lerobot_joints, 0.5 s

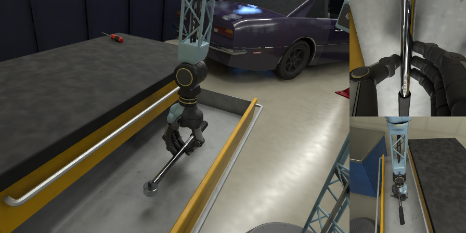R joints 2 72 0 109 23 0 -3, 586 -23 884, -1 0 -100, 93 -38 0, 15, tips 0 -24 175, 30 15 178, 0 15 178, -30 15 178. Torso joints 866. Camera 590 754 1441, 4 -87 -49, -99 -9 8
{"j1.pos": 2.5, "j2.pos": 71.6, "j3.pos": 0.0, "j4.pos": 108.8, "j5.pos": 23.0, "j6.pos": -0.2, "j7.pos": -3.4, "grip.pos": 10, "thumb_x.pos": 0.0, "thumb_y.pos": -23.5, "thumb_z.pos": 175.0, "index_x.pos": 30.3, "index_y.pos": 14.6, "index_z.pos": 177.7, "middle_x.pos": 0.0, "middle_y.pos": 14.9, "middle_z.pos": 177.8, "ring_x.pos": -30.3, "ring_y.pos": 15.0, "ring_z.pos": 177.8, "t1.pos": 865.5}

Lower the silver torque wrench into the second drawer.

{"j1.pos": 3.2, "j2.pos": 77.2, "j3.pos": 0.8, "j4.pos": 104.3, "j5.pos": 22.5, "j6.pos": -1.7, "j7.pos": -3.5, "grip.pos": 0, "thumb_x.pos": 0.0, "thumb_y.pos": 2.7, "thumb_z.pos": 163.7, "index_x.pos": 30.3, "index_y.pos": -1.2, "index_z.pos": 170.2, "middle_x.pos": 0.0, "middle_y.pos": 1.1, "middle_z.pos": 172.5, "ring_x.pos": -30.3, "ring_y.pos": 0.5, "ring_z.pos": 172.0, "t1.pos": 866.0}
